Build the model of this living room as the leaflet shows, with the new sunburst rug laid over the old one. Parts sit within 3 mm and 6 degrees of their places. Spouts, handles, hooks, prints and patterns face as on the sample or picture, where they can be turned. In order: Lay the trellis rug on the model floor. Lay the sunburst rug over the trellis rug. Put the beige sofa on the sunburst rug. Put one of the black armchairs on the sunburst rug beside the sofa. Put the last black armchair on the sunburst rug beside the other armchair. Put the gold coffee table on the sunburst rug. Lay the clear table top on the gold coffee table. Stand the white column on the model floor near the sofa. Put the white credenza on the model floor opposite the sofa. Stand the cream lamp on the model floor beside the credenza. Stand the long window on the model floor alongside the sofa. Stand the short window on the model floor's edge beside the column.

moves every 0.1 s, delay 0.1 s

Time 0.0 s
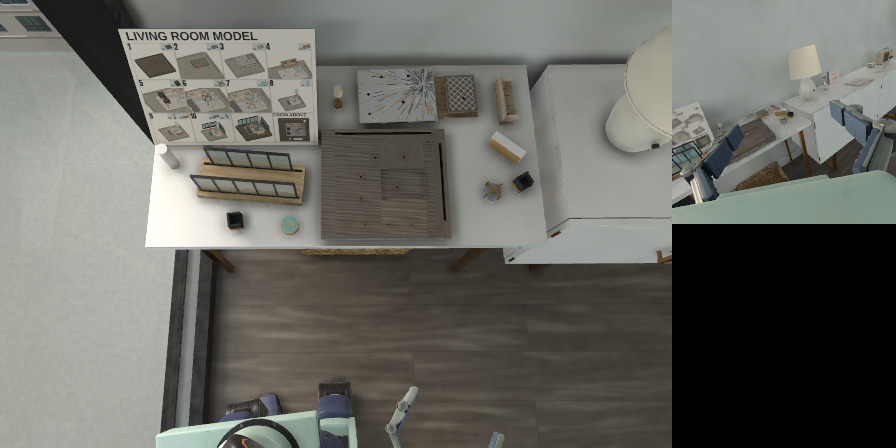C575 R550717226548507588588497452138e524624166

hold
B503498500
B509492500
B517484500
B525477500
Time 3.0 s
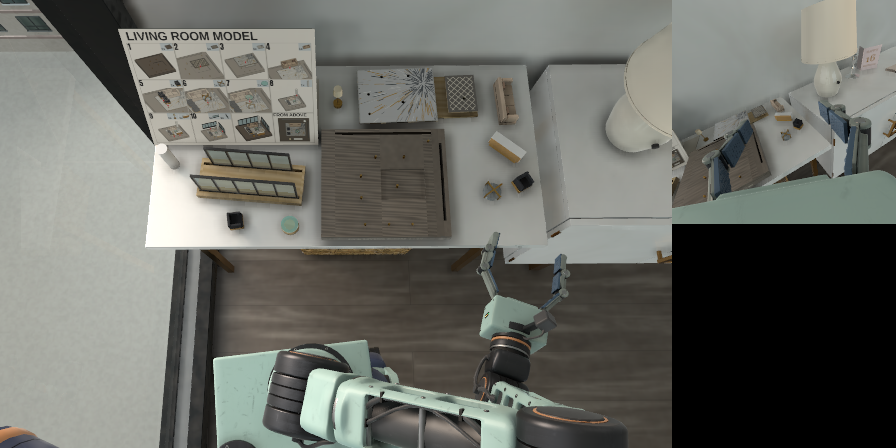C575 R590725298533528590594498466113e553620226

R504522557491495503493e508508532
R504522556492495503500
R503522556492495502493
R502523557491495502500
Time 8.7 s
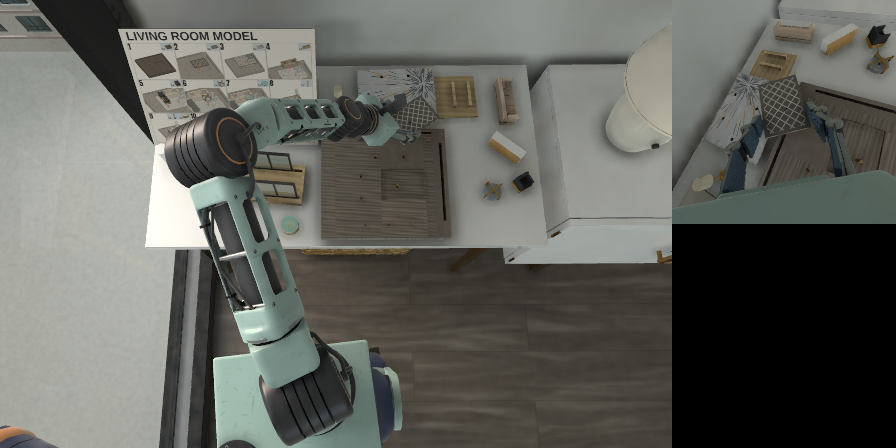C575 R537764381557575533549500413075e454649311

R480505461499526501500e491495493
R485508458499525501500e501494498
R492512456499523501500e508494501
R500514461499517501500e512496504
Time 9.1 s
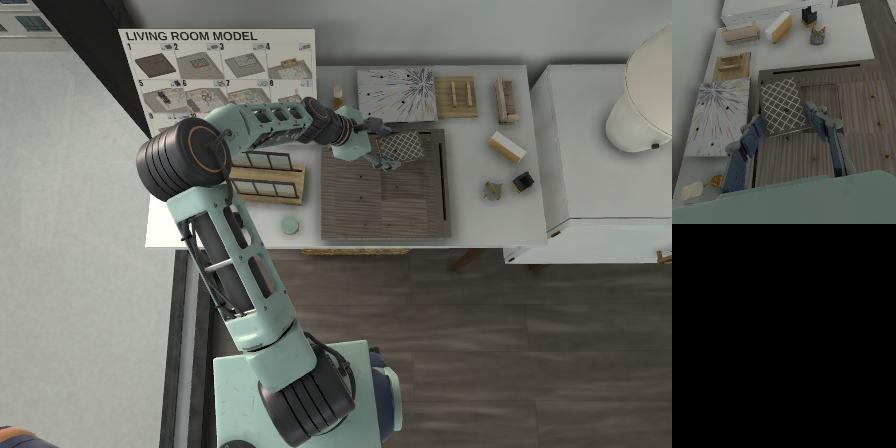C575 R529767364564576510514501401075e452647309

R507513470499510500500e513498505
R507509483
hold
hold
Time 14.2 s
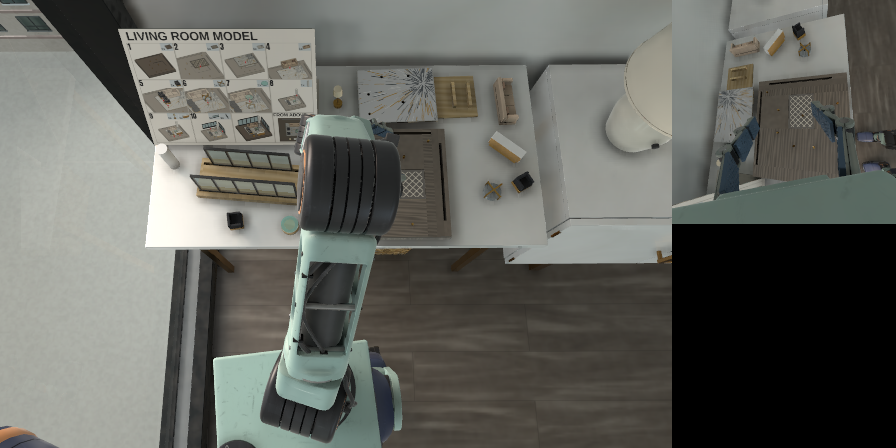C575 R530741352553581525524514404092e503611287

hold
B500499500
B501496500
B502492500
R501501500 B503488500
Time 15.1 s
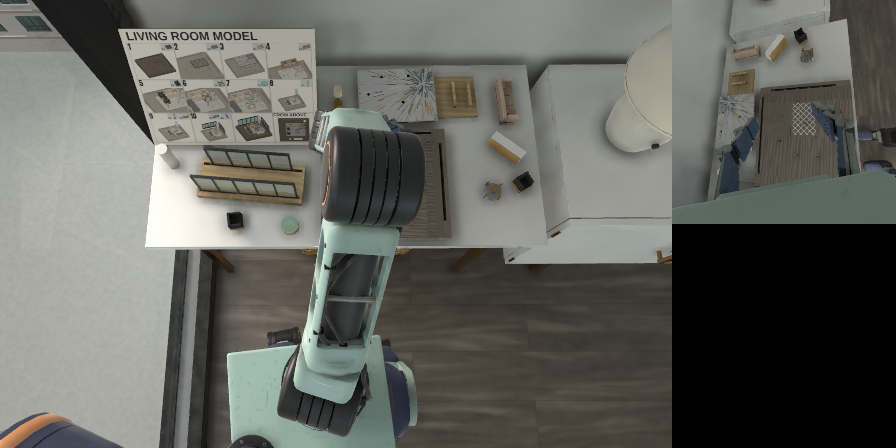C575 R538741355553581525524514404092e512611291

B507471501
B507469500
B507467500
B508464500
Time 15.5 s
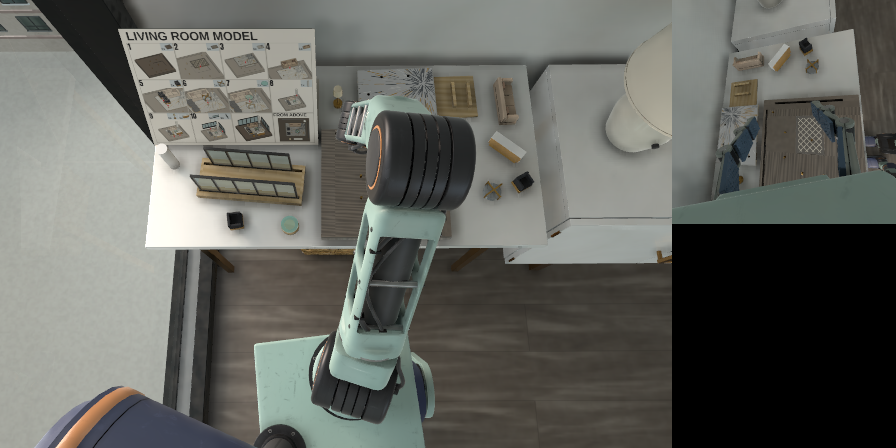C575 R551741360553581525524514404092e525611295

B508463501
B508462501
B509462500
B509462500
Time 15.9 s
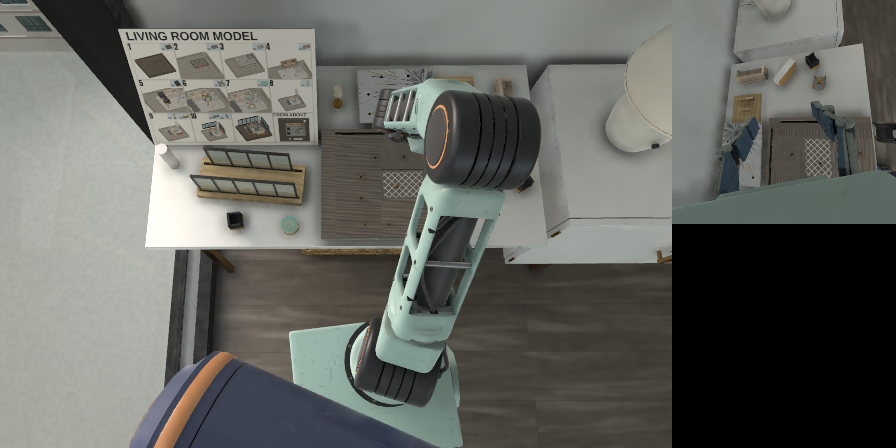C575 R566741365553581525524514404092e541611301

B508462501
B508463501
B508464500
B508465500
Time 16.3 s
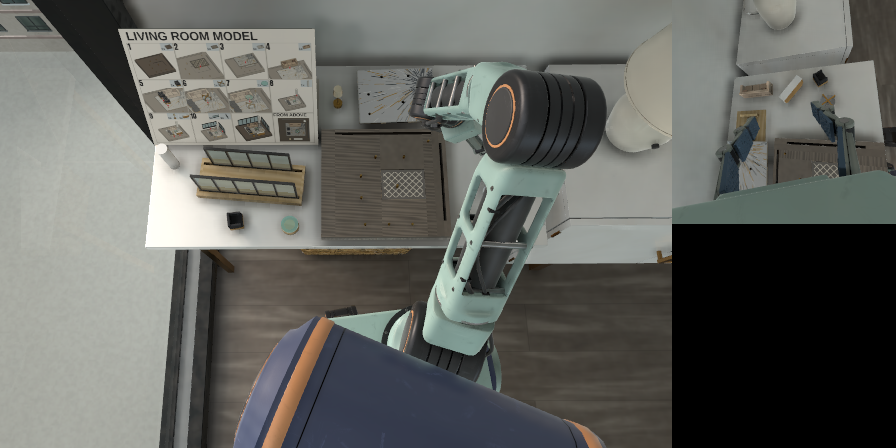C575 R582741371553581525524514404092e557611306

B507467500
B507469500
B506472500
B506476501
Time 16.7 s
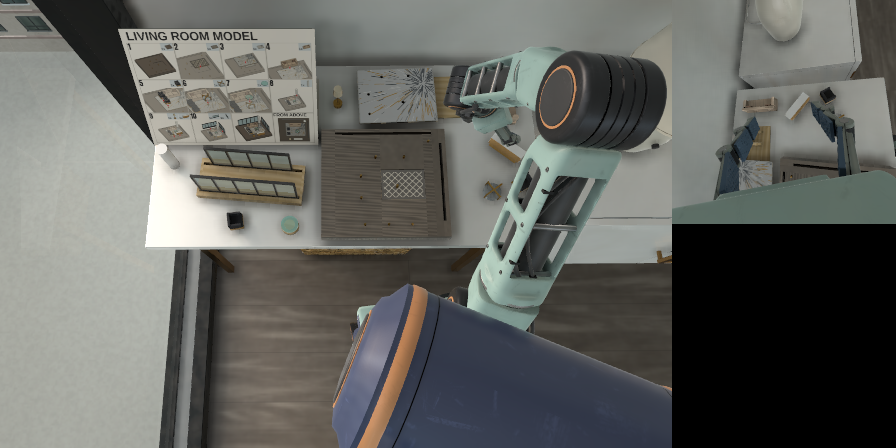C575 R595741375553581525524514404092e567611310

B505479501
B504482500
B503485500
B502489500
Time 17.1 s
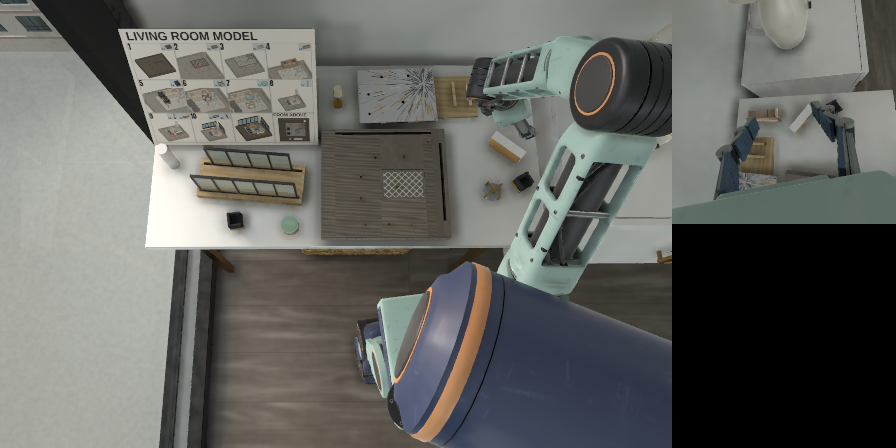C575 R603741379553581525525514404092e576611313

B502493500
hold
hold
hold
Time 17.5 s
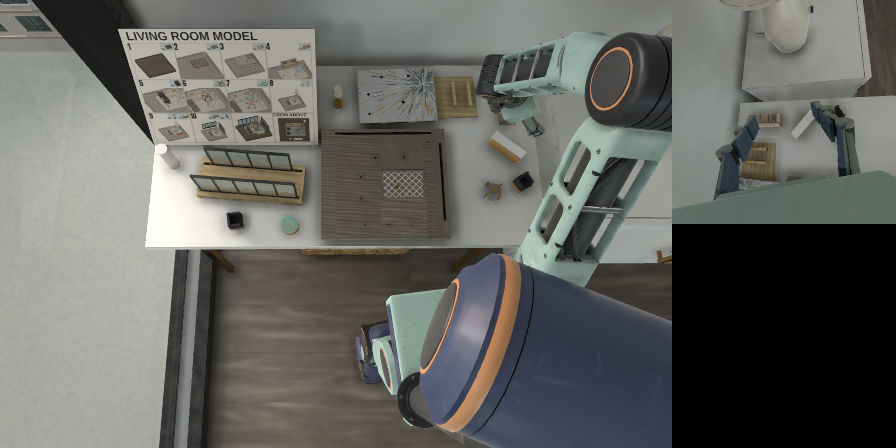C575 R607741380553581525525514404092e580611314

hold
hold
R498495503502496502500
R495490507504492504483
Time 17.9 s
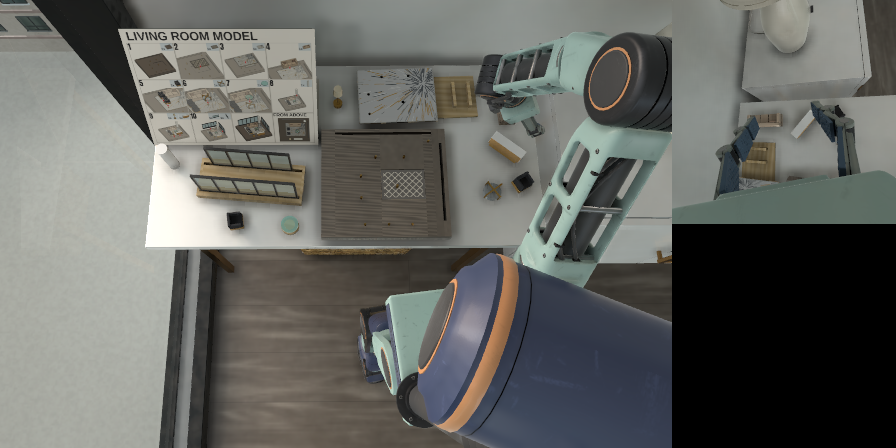C575 R606741380553581526525514404092e580610313

R492493512506486507500
R489500517507481509472
R487506518507478511500
R486510518506477512483e534505494
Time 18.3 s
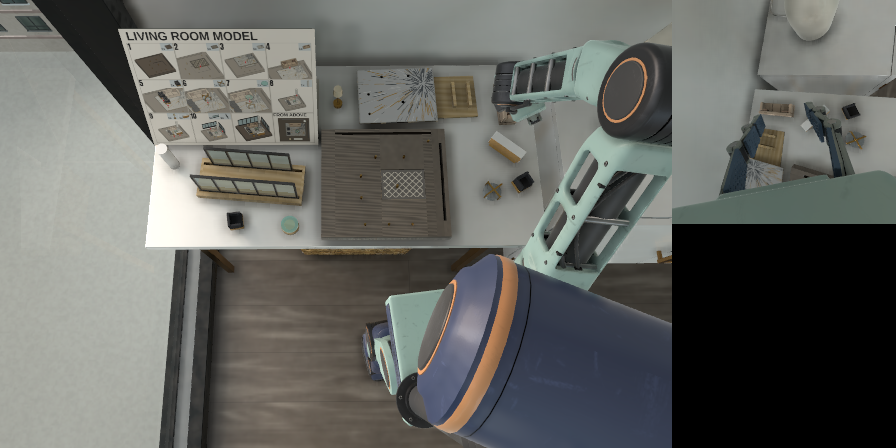C575 R603739385539583541541524412065e581607308

R485513517505477513500e552513495
R485514518504477514482e567523493
R484514519503477514500e573532492
R484513521503477515482
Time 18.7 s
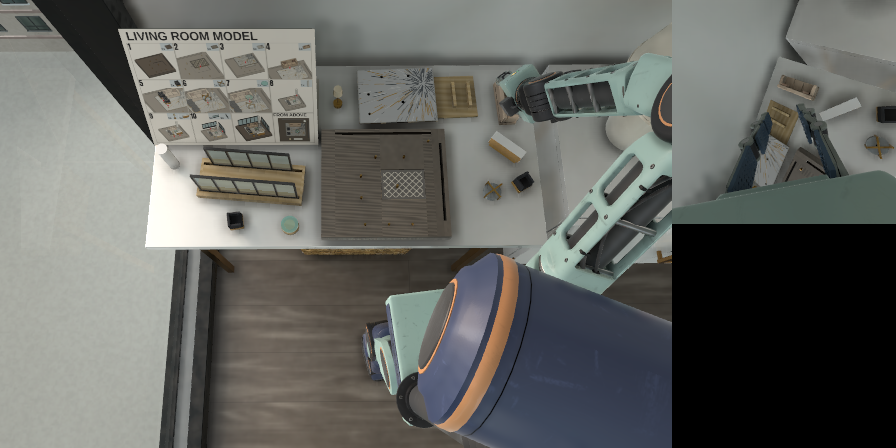C575 R596745393503584555564541435037e608616306

R484515521503477515500
R484517520502477515500
R484520520500477515500e522540522
R484522519498478514500e510541531
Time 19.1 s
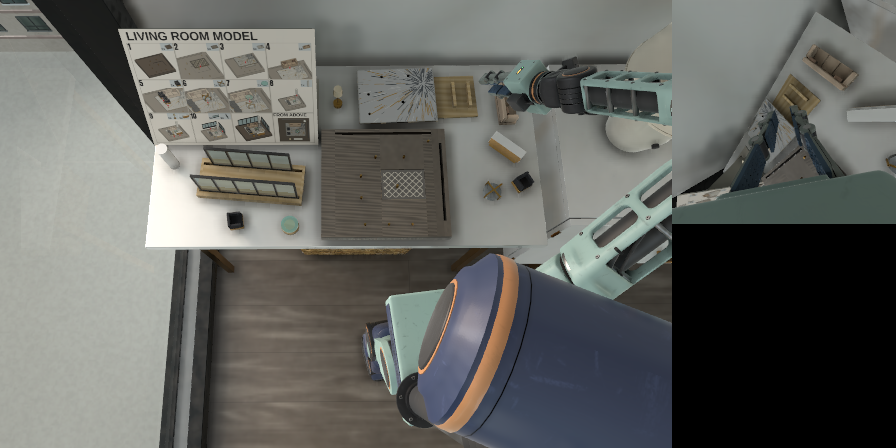C575 R590752401467579551572556459024e623632311

R481524519497478514500
R481527518496478513500
R479532518495478512500
R478536517494480511500
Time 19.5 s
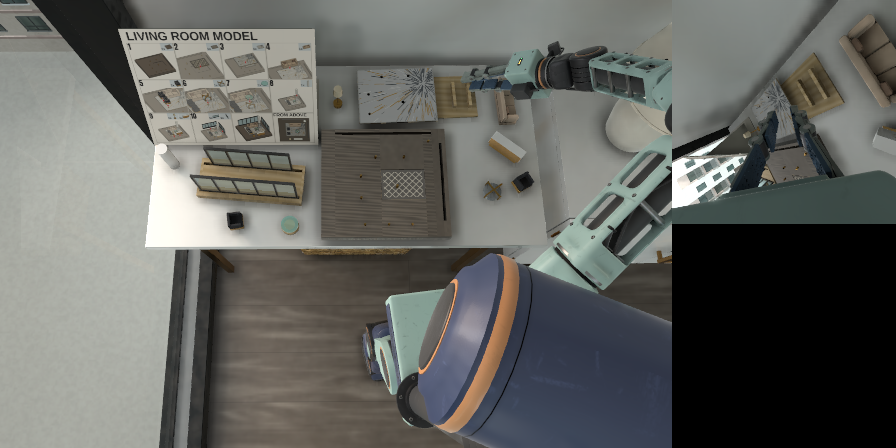C575 R583762408440573533570567478024e624648323

R481533512496487507500
R487525506498493503500
R493512503
R498504502501500500500
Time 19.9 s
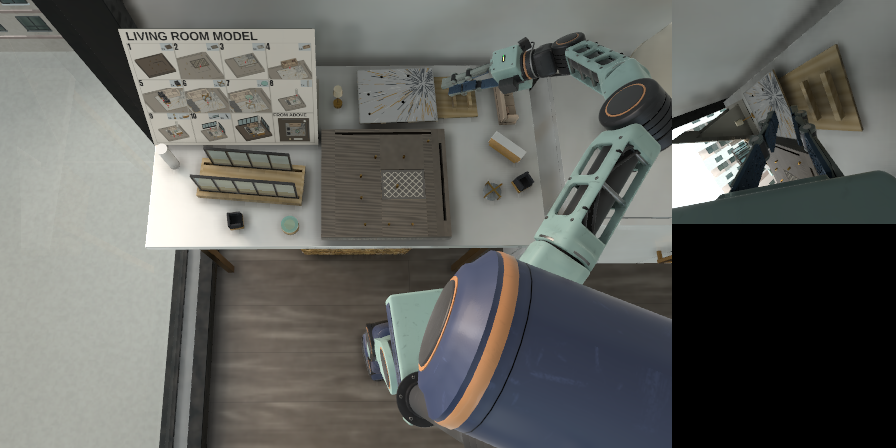C575 R574777413427567512566574488024e617674337

hold
hold
hold
hold
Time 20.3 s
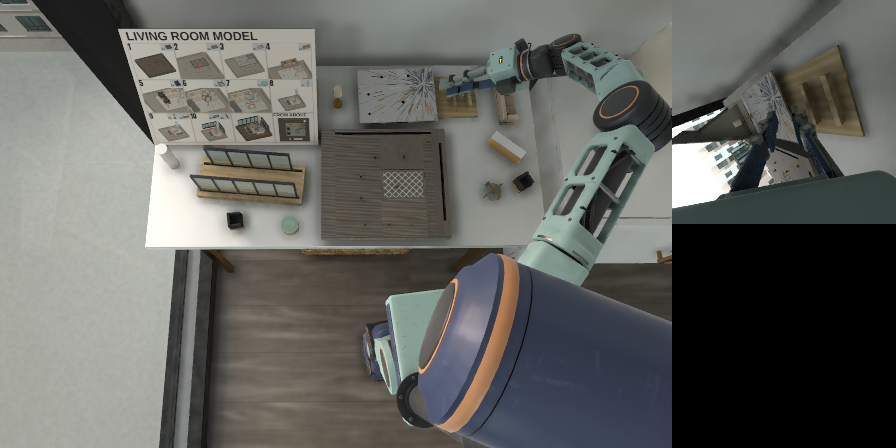C575 R574777413427567513566574488024e617674337

R500499501
hold
hold
hold
R497504499
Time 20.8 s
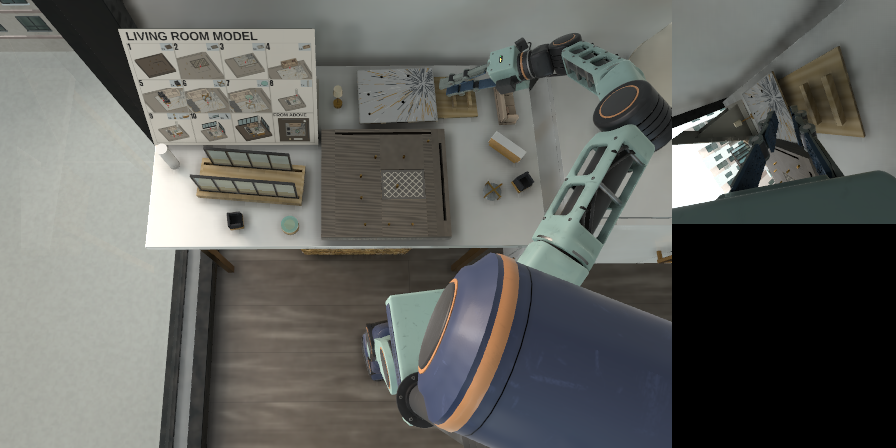C575 R574777414427567513566574488024e617674337

R493509499
R491512499
R491511499
R490509500
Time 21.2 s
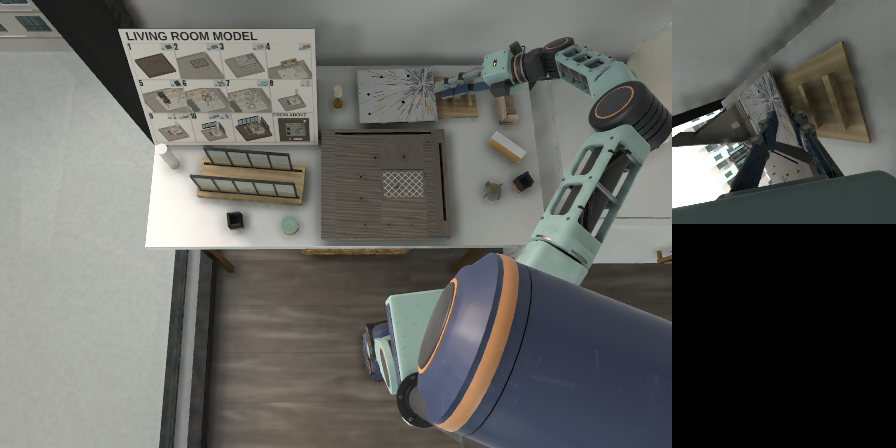C575 R571781413427567513566574488024e616676338

R488505501500500501500
R490503501
R493503501
hold
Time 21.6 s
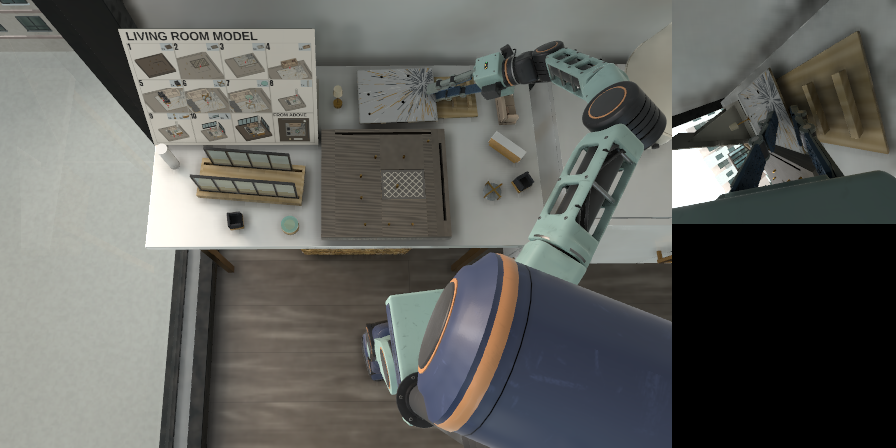C575 R567783413426566513565575488024e615678339

hold
R500500500500500500476
hold
hold
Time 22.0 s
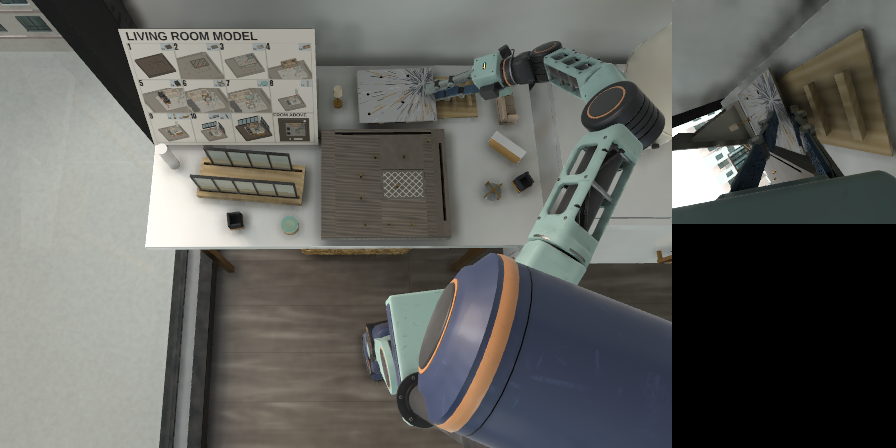C575 R566783414426566513565575488021e614678339

hold
hold
hold
hold
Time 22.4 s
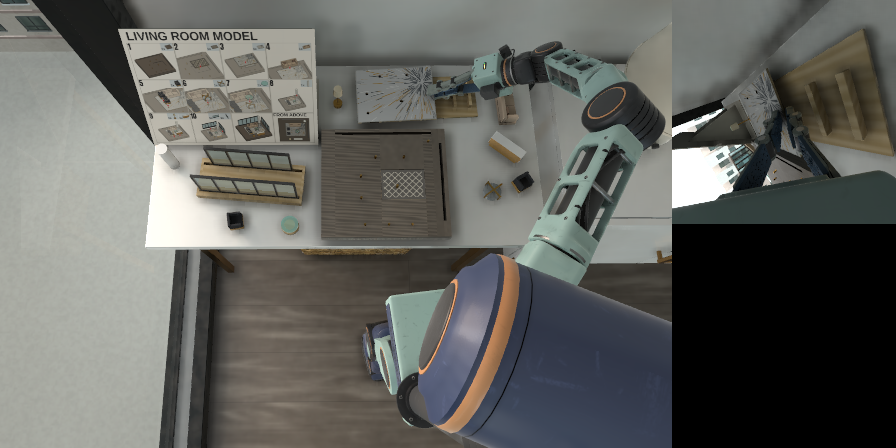C575 R566783414426566513565575489010e614678339

R500497500500500502500
R501493500501500505500e509506494
R501487500501501509500
R502483501502501513500
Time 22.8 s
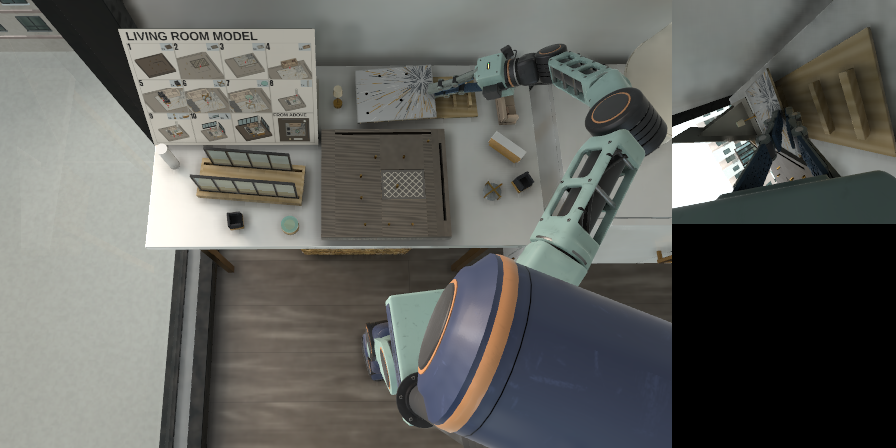C575 R566781413421560514559580490008e617680338

R502481501503500515500
R503480501503500515500
R502479500502500515500
R502479500502500514500
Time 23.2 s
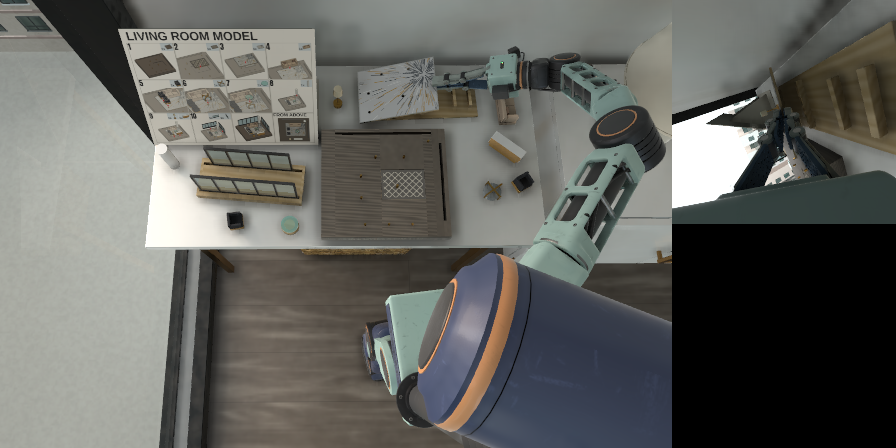C575 R567772414410540516539592493003e621689334

R501481500502501512500
R501484500502500510500
R500491500
hold
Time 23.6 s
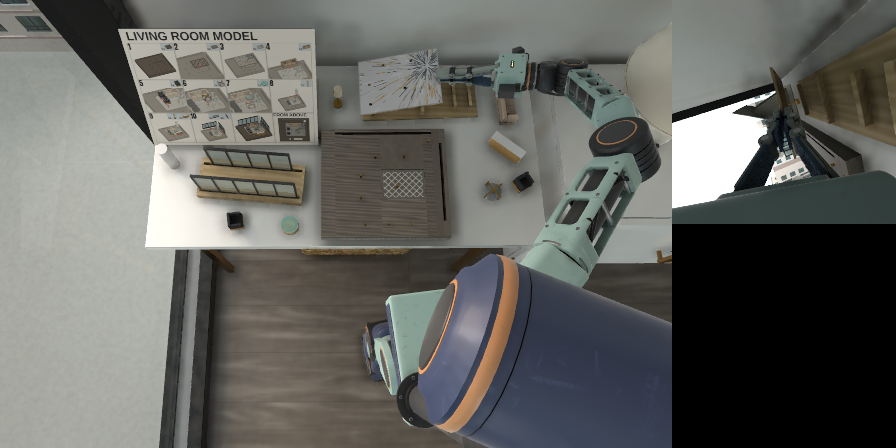C575 R567765413405525517524597496003e623694332

hold
hold
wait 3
R500501499500500501500
hold
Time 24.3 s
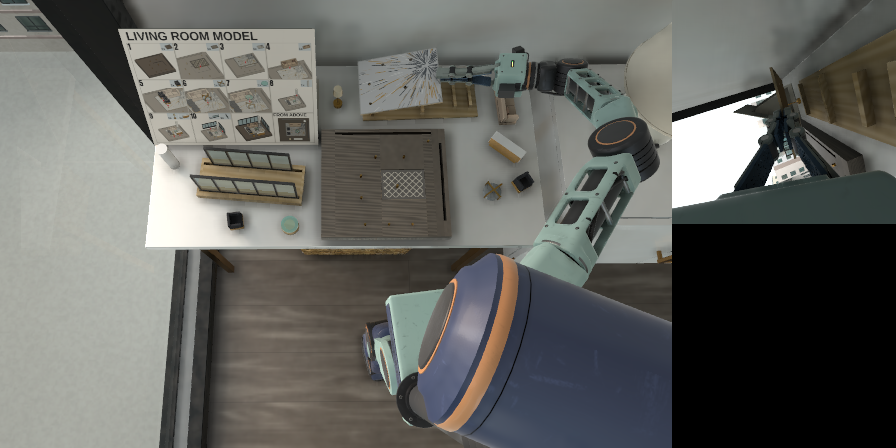C575 R567765413404524517524597496003e623695332

hold
hold
R500491493
R499483483500501501500
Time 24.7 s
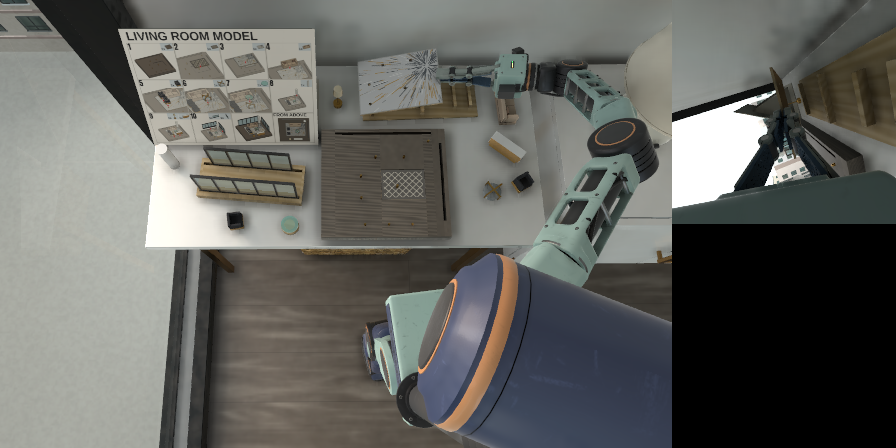C575 R567765413404524517524597496003e623695332

R497482465501501502500
R495487449501500503500e533473467
R495494441501500503500e532480464
R494499438502499503500e528488464
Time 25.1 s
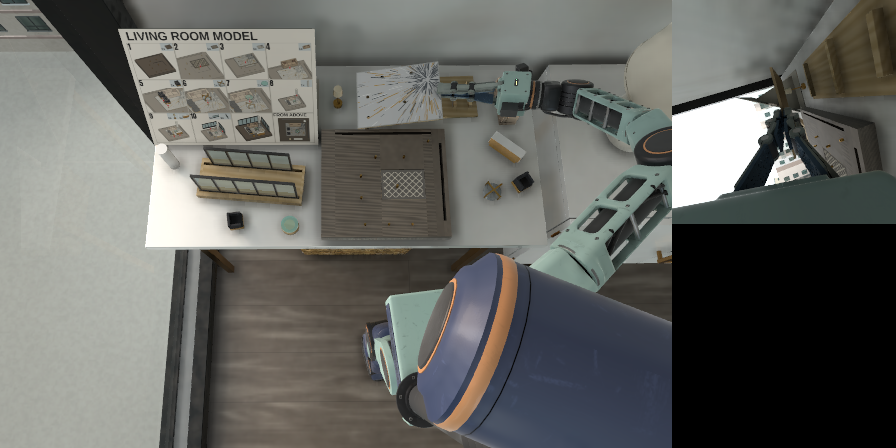C575 R565759393404521520521598497003e638681318

R494505438502499504500e525495463
R494510439501499504500e521502466
R495516442501500503500e518508468
R495521447501500503500e515515471
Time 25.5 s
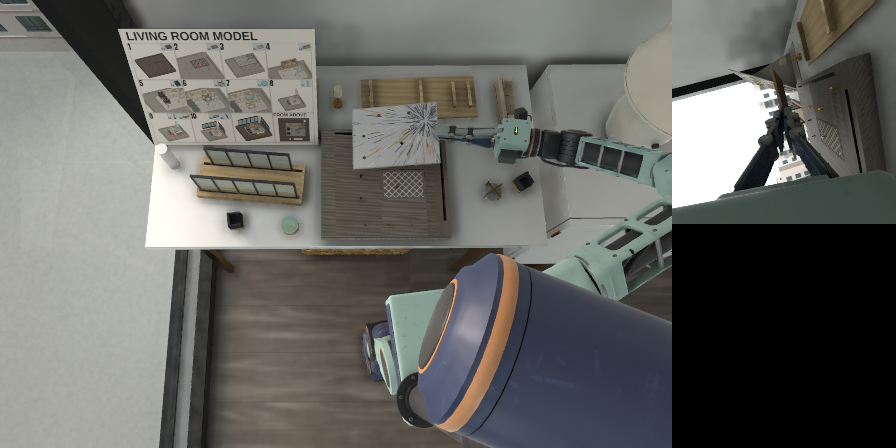C575 R563761370404517521517599499003e646680306

R496523461e509519481
R498522478500499502500
R499514491
R500505498
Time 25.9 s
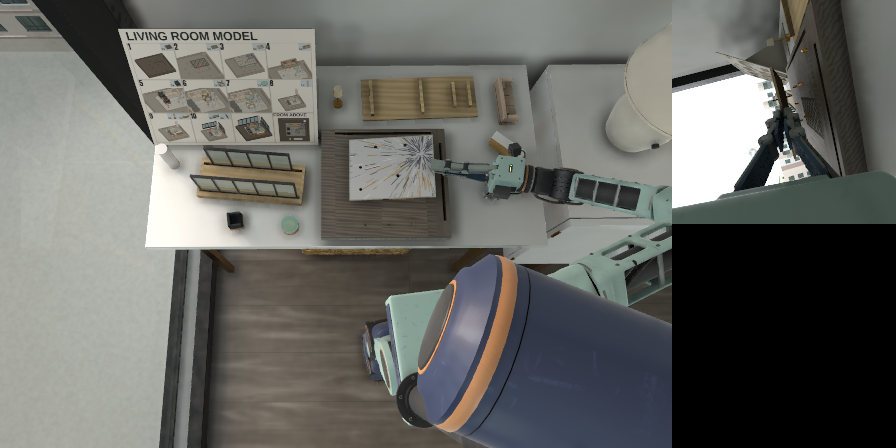C575 R561771355403513521513599500003e650688297

hold
hold
hold
R500503497500500498500
R501507494500500497500
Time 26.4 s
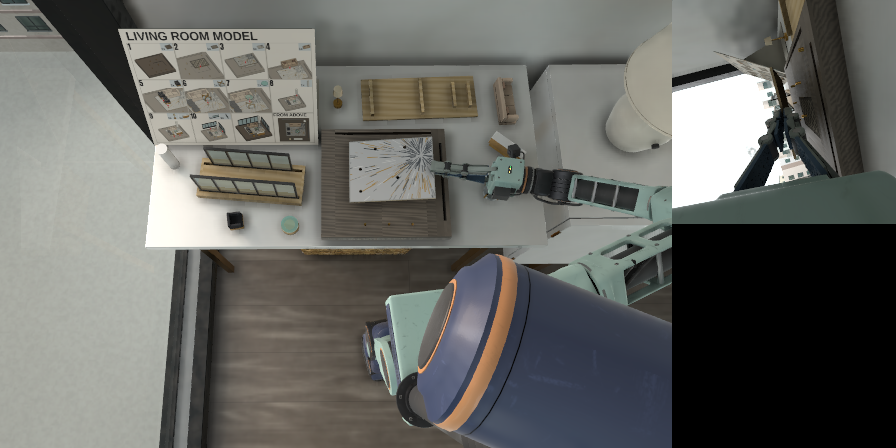C575 R561771355403514520514599499003e650688297

R501509495500500498500
R501508499
R500507501
R500507500500500499500
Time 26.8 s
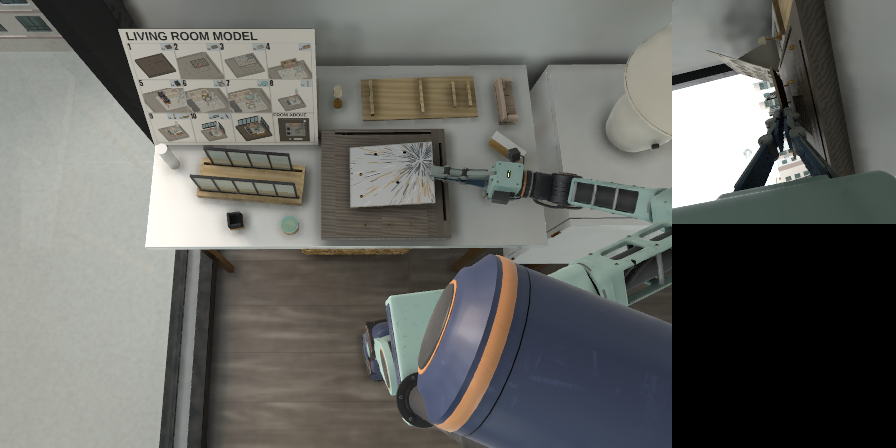C575 R562775354404517520517599499003e650689297

R500506499500500497500
R501506500500500495500
R501506500500500491500
R500505500501500489500
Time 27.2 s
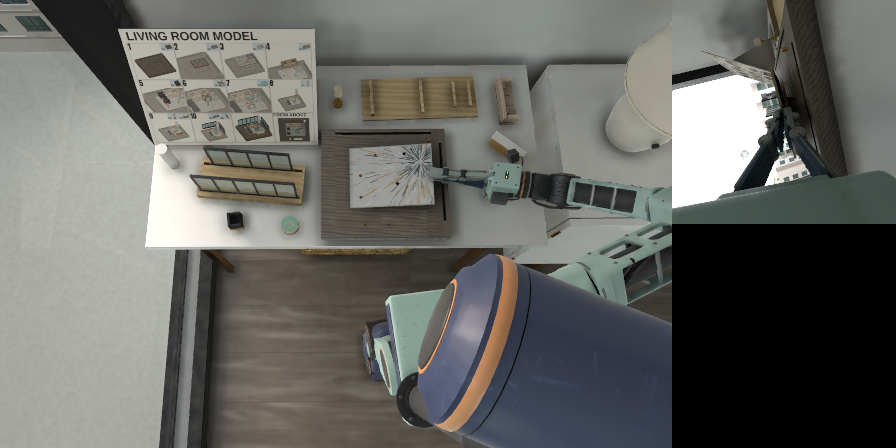C575 R562777354404520520520598499003e650688298

R500503500501500492500
hold
hold
R500500500500500499511
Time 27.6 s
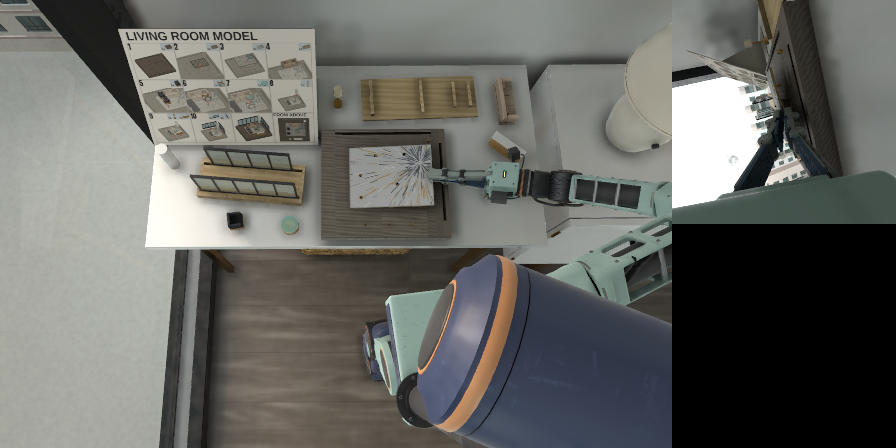C575 R562778354406529520529596499003e649683299

hold
hold
hold
hold
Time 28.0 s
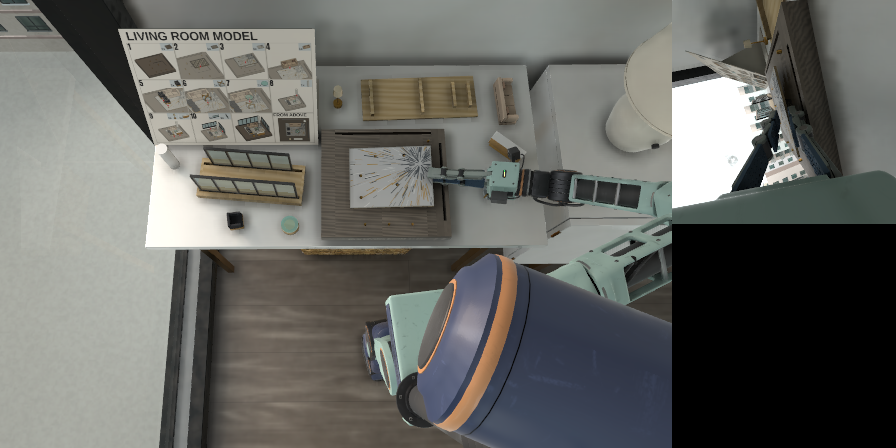C575 R562778354407529520530595499017e649683299

R500500500500500498500
R499499500499500495500
R499499500498500491500
R499498500498500489500
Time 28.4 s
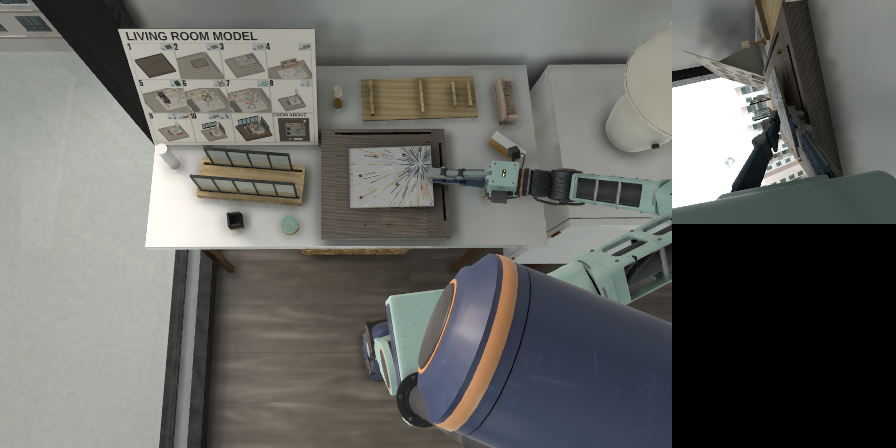C575 R562778354408534520535594498017e648677300

R499498500497500488500e493472507
R499498499497499488500
R499498500497499488500
R501498500498500489500
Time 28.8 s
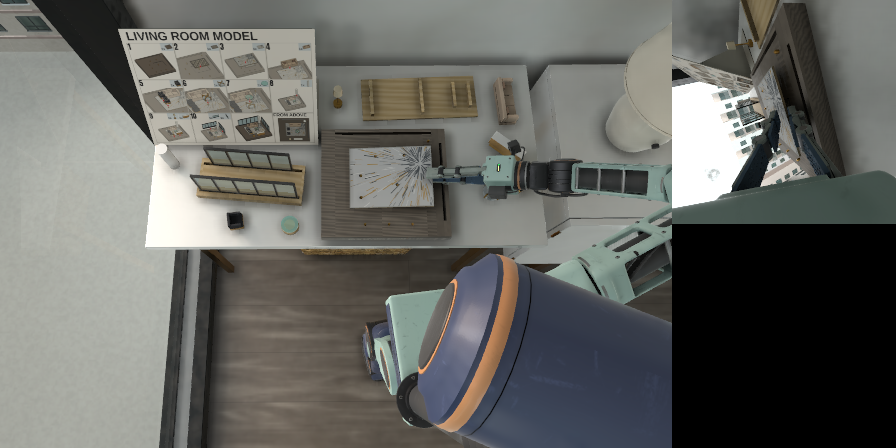C575 R562777354416551518551586495017e645664303

R507499498499500493500
R513499497
R514495497
R512490498
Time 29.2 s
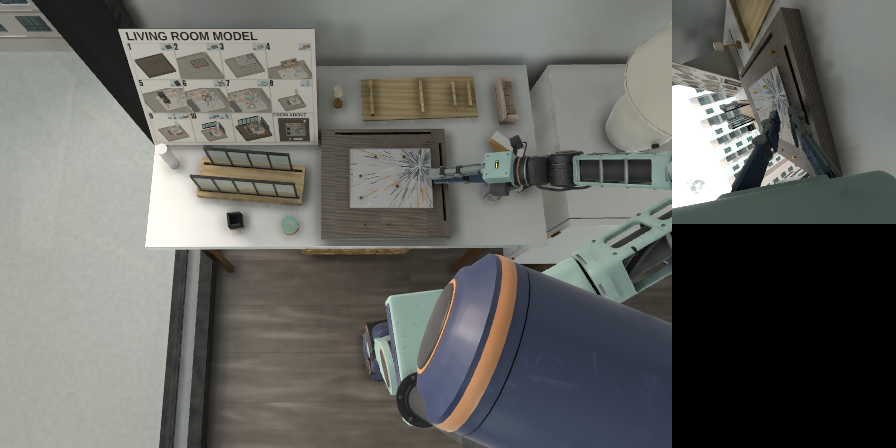C575 R564777353421558517558581494017e643659304

R509486498
R507485499
R507486499500500500500e499487493
R507488500500500499500e499488493
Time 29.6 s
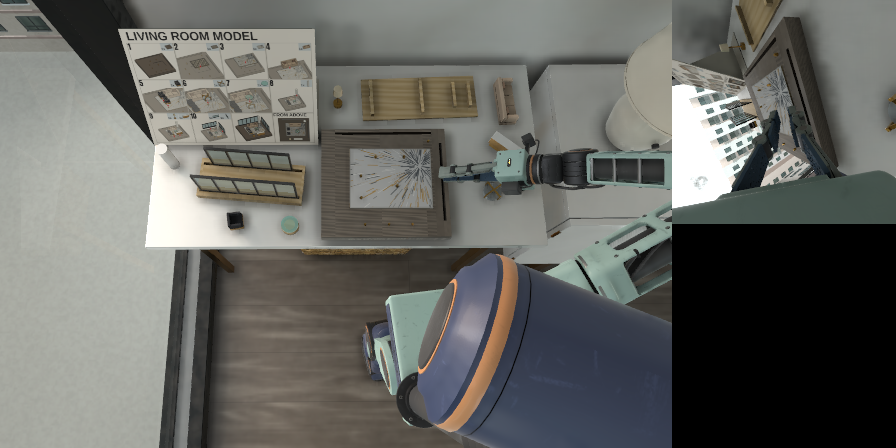C575 R569770352421558517558581494017e642652300

R508489503501501498500
R509491505503501497505
R511492508504501496500
R512494510504501495512
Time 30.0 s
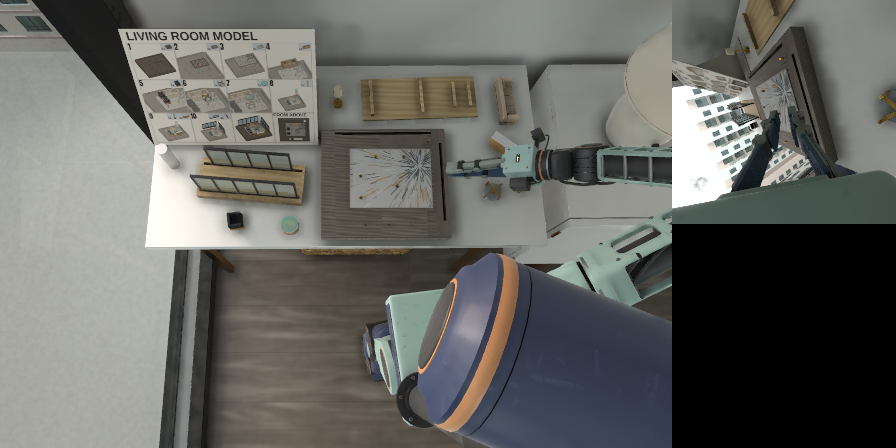C575 R572766353423560519561579495017e642648298

R513495513505502493500
R514496514506502492507
R514496515507502492500
R515497517507502491507
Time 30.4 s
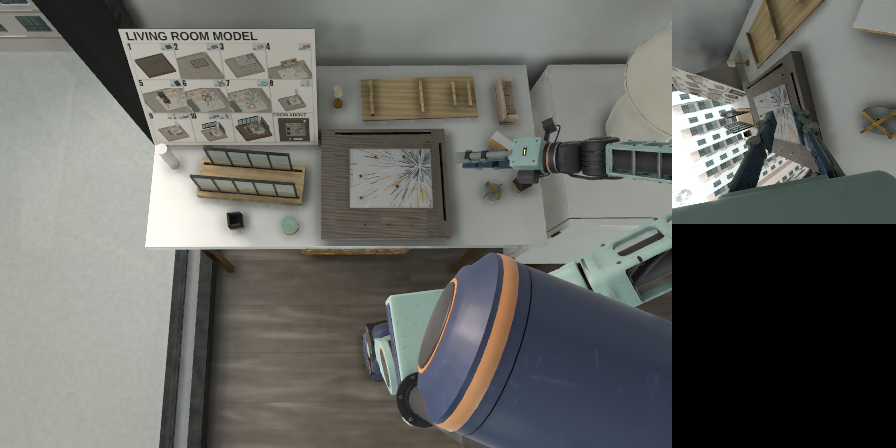C575 R579764359431567527569572500035e640642295

R516499518507503490500
R517499519507503489508
R517500518507503489500
R516500520508503489507
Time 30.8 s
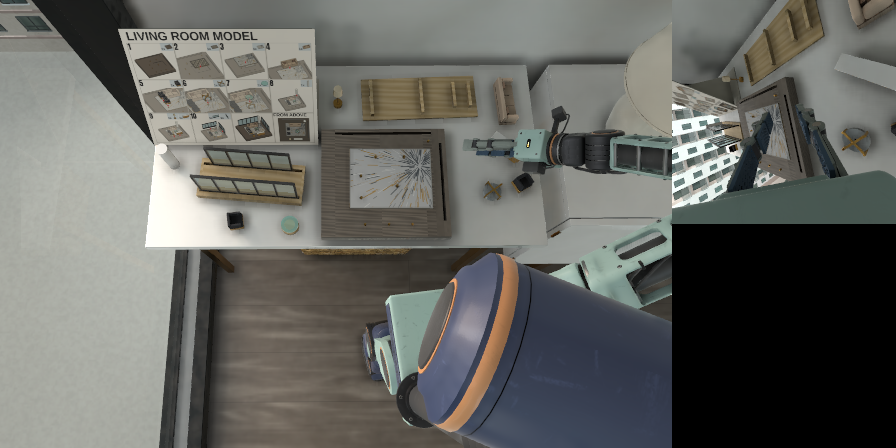C575 R586763367442573536580560504049e639639293

R516501520508503489500
R517501520508503489508
R517502521508503489500
R517502521507503489504
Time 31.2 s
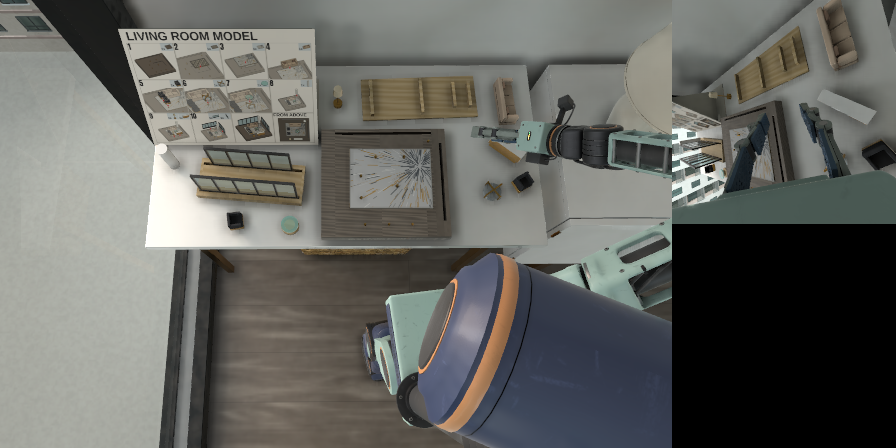C575 R592763375455576546588548506060e640639292

R516503521507503488500
R516504521507503488500
R515504520507503489500
R515504520507503489500
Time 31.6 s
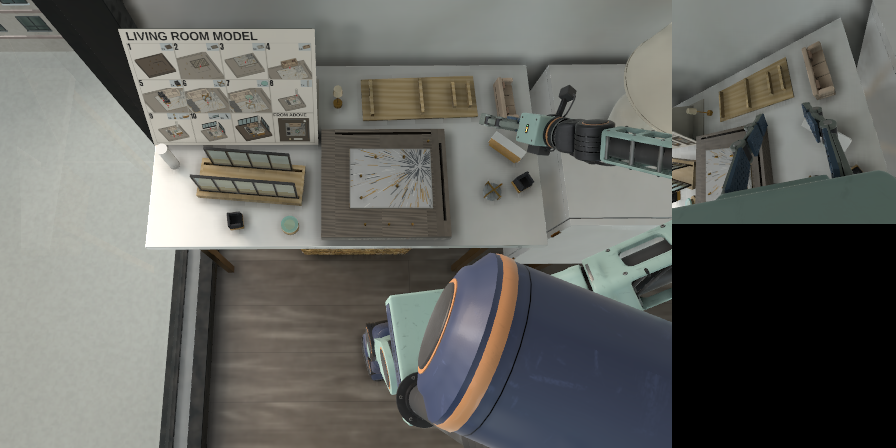C575 R600765385472578557595529507064e643645292

R514505520506503489500
R514506519505503490500e502513509
R512507518505502491500e502514509
R511507516505502492500e503515508
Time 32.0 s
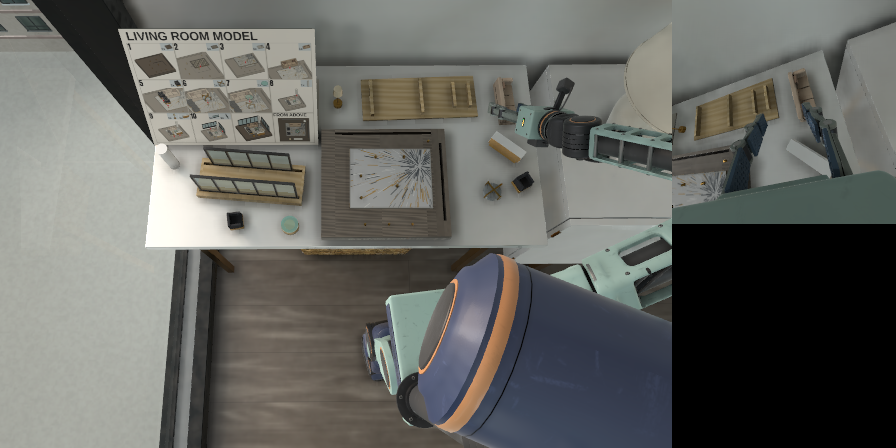C575 R606767394487576564599513505064e644651295

R511508516505502492500e503516509
R509509514504502493500e502515509
R506509511502501495500e501515508
R505509509502501496500e501514507
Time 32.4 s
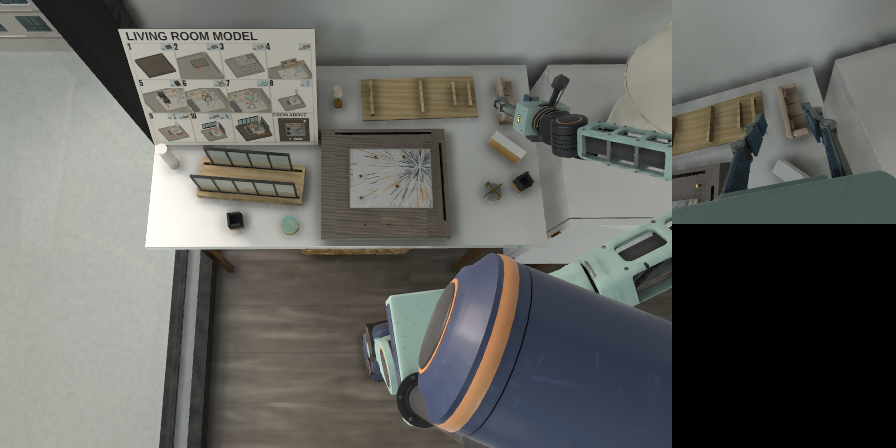C575 R611771400496573569600502503064e645658299

R502508506e501510505
R501506504e501507503
Re500504502
R500501500500500499500
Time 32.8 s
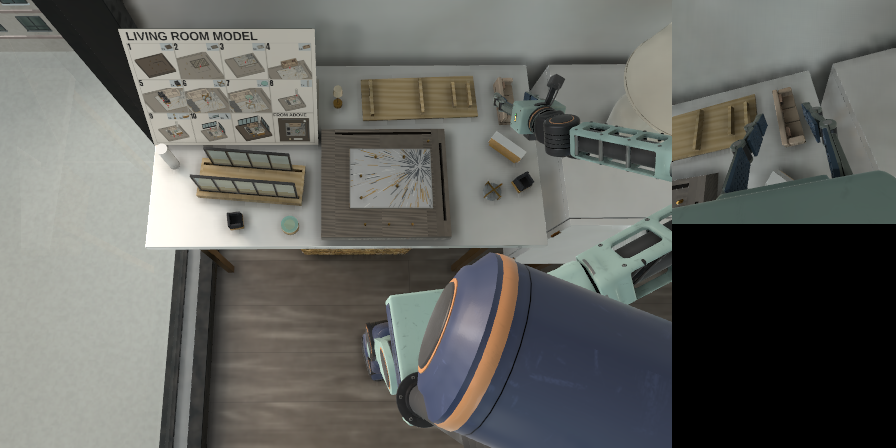C575 R611773402499572570600500502064e645661301

hold
R500500500500500500500
hold
R500501501
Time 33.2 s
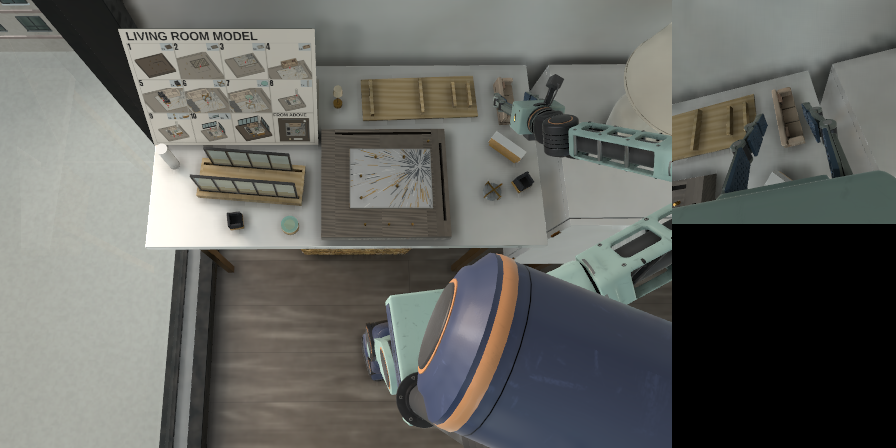C575 R612774402499572570600499502064e645661301

R500504502
R501507503
R501508504500499500500
R501509504
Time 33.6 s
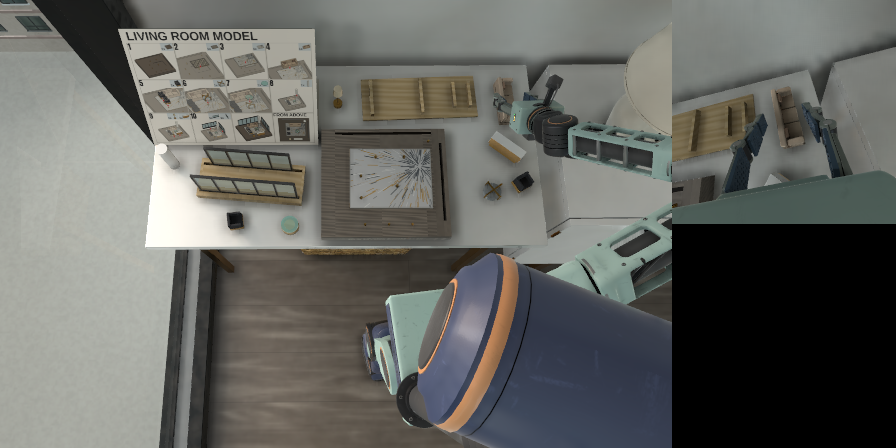C575 R612775403499572570600499502064e645663302

R501510504
R501512505
R501514506
R500514506
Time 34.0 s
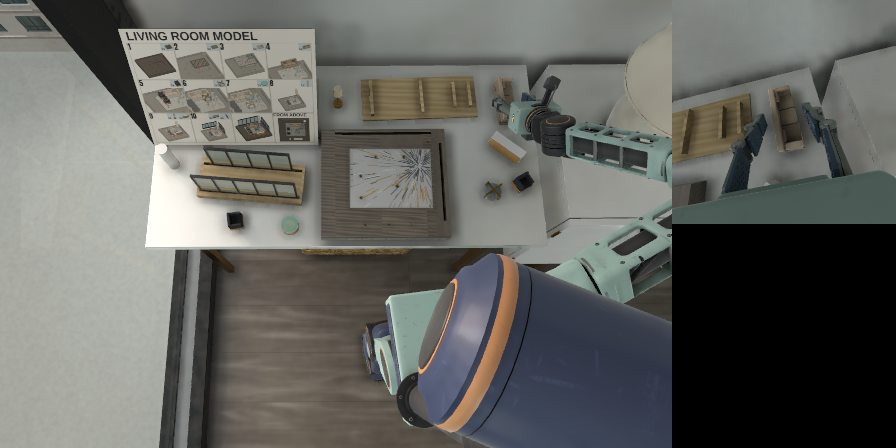C575 R612781405498572569600499503064e645669304

R500512505
R500507502
hold
R500500500
